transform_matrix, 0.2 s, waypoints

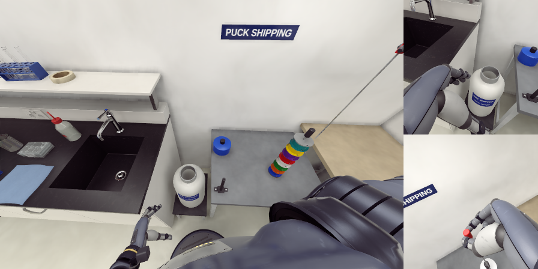R 292 -622 1194, 72 32 -61, 40 -92 0, 3, tips 15 33 124, 16 57 126, 6 45 62, -10 43 56, -22 42 51. L 262 80 672, 11 -63 -77, -98 -18 0, 96, tips 15 12 123, 21 -106 124, 4 -106 125, -13 -107 122, -28 -104 102. Base. Head -21 49. Camera 123 -29 1297, 61 -24 -75, -36 -93 0
right matrix: 0.564 0.400 0.723 0.292 0.243 -0.916 0.318 -0.622 0.789 -0.004 -0.614 1.194; gripper: 0.003; thumb: 0.015 0.033 0.124; index: 0.016 0.057 0.126; middle: 0.006 0.045 0.062; ring: -0.010 0.043 0.056; little: -0.022 0.042 0.051
left matrix: 0.138 -0.984 0.114 0.262 -0.756 -0.179 -0.630 0.080 0.640 0.000 -0.768 0.672; gripper: 0.096; thumb: 0.015 0.012 0.123; index: 0.021 -0.106 0.124; middle: 0.004 -0.106 0.125; ring: -0.013 -0.107 0.122; little: -0.028 -0.104 0.102
base: 0.000 0.000 0.000
head: -0.368 0.853

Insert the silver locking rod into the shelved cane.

right matrix: 0.564 0.400 0.723 0.292 0.243 -0.916 0.318 -0.622 0.789 -0.003 -0.614 1.191; gripper: 0.000; thumb: 0.015 0.045 0.121; index: 0.018 0.046 0.122
left matrix: 0.138 -0.984 0.114 0.262 -0.756 -0.179 -0.630 0.080 0.641 0.000 -0.768 0.672
